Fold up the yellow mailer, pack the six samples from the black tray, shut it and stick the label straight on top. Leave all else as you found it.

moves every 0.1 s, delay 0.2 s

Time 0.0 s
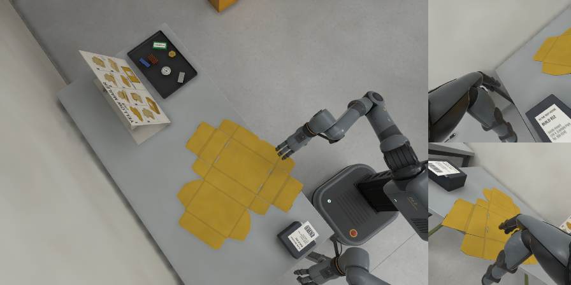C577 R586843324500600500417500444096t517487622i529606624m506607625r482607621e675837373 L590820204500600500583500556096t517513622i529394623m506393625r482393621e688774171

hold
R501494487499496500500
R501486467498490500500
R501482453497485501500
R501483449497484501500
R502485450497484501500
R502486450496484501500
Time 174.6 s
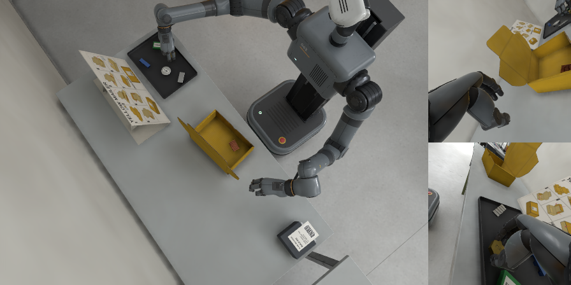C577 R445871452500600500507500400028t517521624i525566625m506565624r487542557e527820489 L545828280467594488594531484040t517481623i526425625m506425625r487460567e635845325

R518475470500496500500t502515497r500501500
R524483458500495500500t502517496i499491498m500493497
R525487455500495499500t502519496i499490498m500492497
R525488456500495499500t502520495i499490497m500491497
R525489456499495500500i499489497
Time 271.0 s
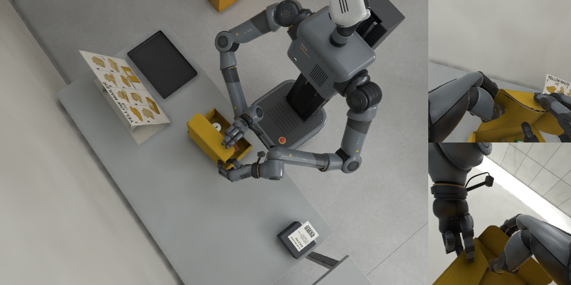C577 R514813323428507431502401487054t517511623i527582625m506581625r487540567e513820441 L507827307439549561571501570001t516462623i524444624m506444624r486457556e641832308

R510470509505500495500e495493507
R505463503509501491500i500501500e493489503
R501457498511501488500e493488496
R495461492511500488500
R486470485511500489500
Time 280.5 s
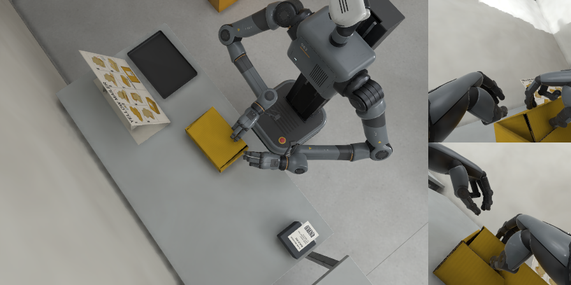C577 R525846339448573455453432445037t516518623i526572625m506571624r487540565e518827455 L537838315419552528559577525016t518469623i525436624m506436625r487460566e677830319

R497504508501501499500r500500501 L507492490484498491500
R499506506501501499500i500501500m500501500 L507492489484498491500
R501510504 L507492489484499491500
R502511502i500498500 L507492489483499492500
R502511502m500499499e500501500 L507493490483498492500
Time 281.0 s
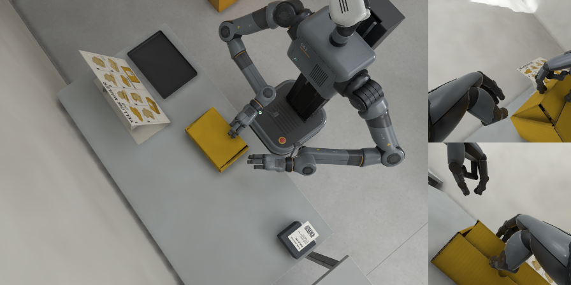C577 R524848343449574457450433445042t516518623i526578625m506576625r487540566e519827459 L541835308429570506570571504018t517470624i525436624m506436625r487460566e681816311

R502510502i500497499 L507493490484498492500
R501509502m500498499 L507492490484498491500
R502509501i500497500 L508493490484498491500
R502508501i500497500 L507494490485498492500
R501505501m500499500 L504496494490499495500
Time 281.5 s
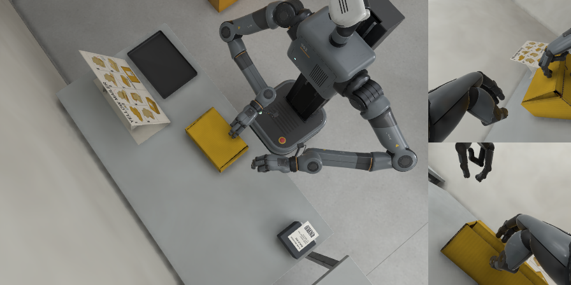C577 R525854344449574457450433444041t516518623i526576624m506576624r487540566e519828459 L546831301441579481581557486018t517470624i525436624m506436625r487460566e683801305

hold
hold
hold
R500503500m500499501
R500506500i500498500
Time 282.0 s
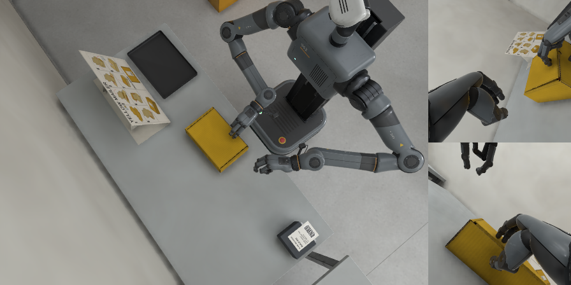C577 R525855344449574457450433445040t516518623i526575624m506575624r487540566e520828459 L548830298446579471584550481018t517470624i525436624m506436625r487460566e683797303

R500507500m500500501
R500507500
hold
Rm500499500
Ri500498500
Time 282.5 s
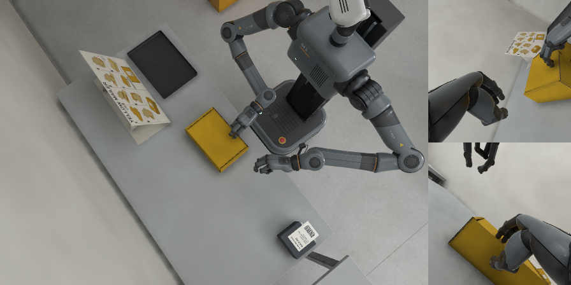C577 R525858345448574457451433445041t516518623i526575625m506576625r487540566e520829459 L548829298446579471584550481018t517470624i525436624m506436625r487460566e683797303

hold
R500501499t500502500i500499500
R499490499t500504500i500499500
R498476499t500504500i500499500m500499499e493491500
R493471501502498498500t500504500i500501500e488484504
R487476504505495497500t500503500i500501500m500501500
R478482506508492496500t500503500
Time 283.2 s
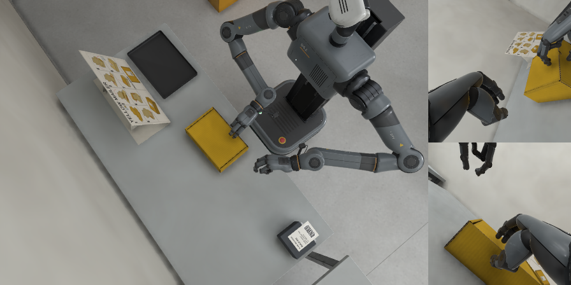C577 R524851344449575457450434444037t516522623i526575625m506575624r487540566e518826460 L548830298446579471584550481018t517470624i525436624m506436625r487460566e683797303

R470487507510490494500t500503500
R467490508511489493500t500503500
R467490508511489493500t500503500
R467490508511489493500t500503500
R467490508511489493500e490452514
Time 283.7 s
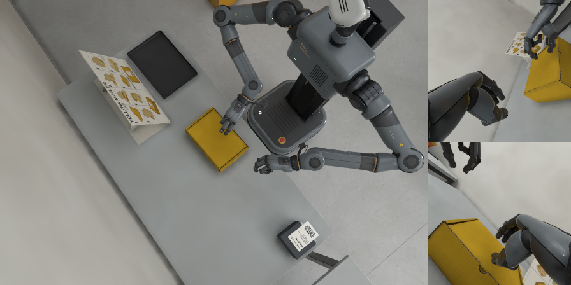C577 R511844348464586464456450426033t517526623i526576625m506576625r487540566e510807471 L548830298446579471584550481018t517470624i525436624m506436625r487460566e683797303

R467490508511489493500t500502500
R466490508511489493500t500502500
R467490508511489492500
R466490508511489493500t500502500
R466490507511490493500t500502500
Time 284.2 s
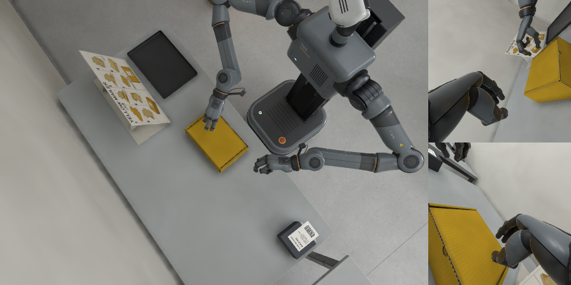C577 R494840352482596477469473409029t517530623i526576625m506576625r487540566e506782475 L548830298446579471584550481018t517470624i525436624m506436625r487460566e683797303

R467491507511490493500
R468491507511490493500t500502500
R469491507511489494500t500502500
R482495504507492495500
R495498501t500502500 L500500500
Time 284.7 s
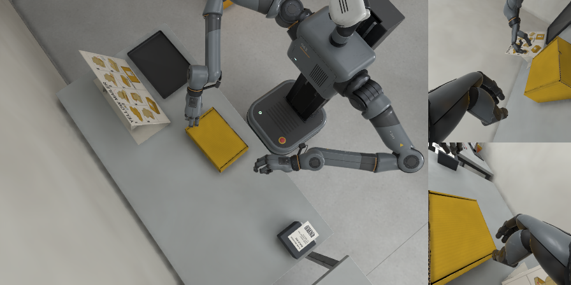C577 R476835357497600496486495401027t517533623i526576625m506576625r487540566e504767467 L548830298446579471584550481018t517470624i525436624m506436625r487460566e683797303

hold
Rt500502500
hold
Rt500502500
hold
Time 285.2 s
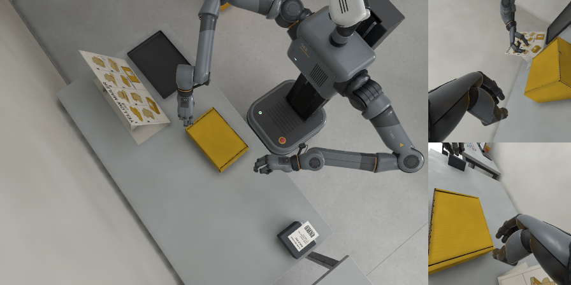C577 R473834358500600500491500400024t517535623i526576625m506576625r487540566e503767465 L548830298446579471584550481018t517470624i525436624m506436625r487460566e683797303

Rt500502500
Rt500502500
hold
Rt500502500
hold
Rt500502500
Rt500502500
Rt500502500
Rt500502500
Rt500502499i500497500m500497500
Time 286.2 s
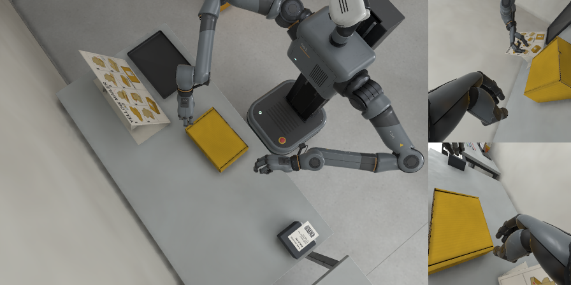C577 R473834358500600500491500400018t517541623i526576625m506576625r487540566e503767465 L548830298446579471584550481018t517470624i525436624m506436625r487460566e683797303

Rt500498500i500499500m500499500
Rt500500501i500495500m500495500
Ri500495500m500495500
Ri500495500m500495500
Ri500495500m500495500
Ri500495500m500495500
Ri500495500m500495500
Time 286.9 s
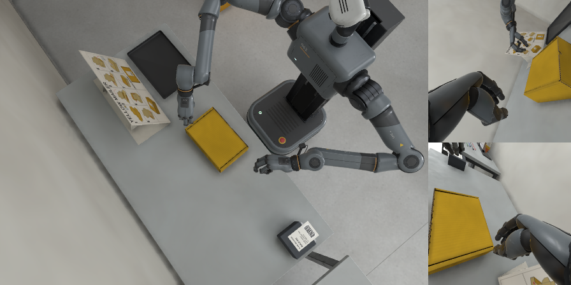C577 R473834358500600500491500400010t517542624i525568625m506568625r487540566e503767465 L548830298446579471584550481018t517470624i525436624m506436625r487460566e683797303

Ri500495500m500495500
Ri500495500m500495500
Ri499495500m500495500 L505499497501499502500t500504500i500496500m500496500
Ri499495500m500495500 L520496487503495506500
Ri499494500m500495500 L536495476504491509500
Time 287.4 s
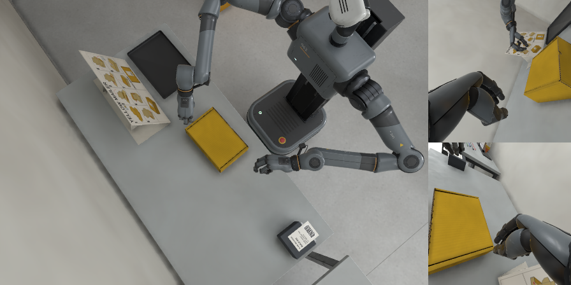C577 R473834358500600500491500400002t517542624i525560625m506560625r487540566e503767465 L548829297446579471584551481020t517471624i525435624m506435625r487460566e684798304

Ri499494500m500494500 L543497471503489510500
Ri499494500m500494500 L545499470503490509500
Rt500508497i500496498m500497498 L544502470503491508500
R499500500i500495498m500497498r500500498 L542505470502491508500
Rt501508497r500500497 L543507470502491508500
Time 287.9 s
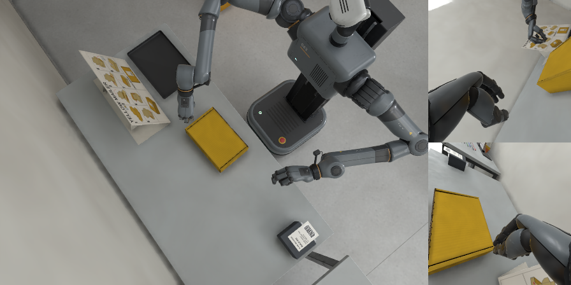C577 R473834358500600500491500400000t517542624i524553625m506552625r487540566e503767465 L570828283438571466576565499026t517474624i525432624m506432625r487460566e701807326

Rt501505498i500496498m500498499r500500497 L544508470503492508500
Rt501503499i500497499m500499500r500500497 L543509470503492508500
Rr500500497 L542510471503492507500
Rr500501498 L541512472503492507500
L541513471503492508500
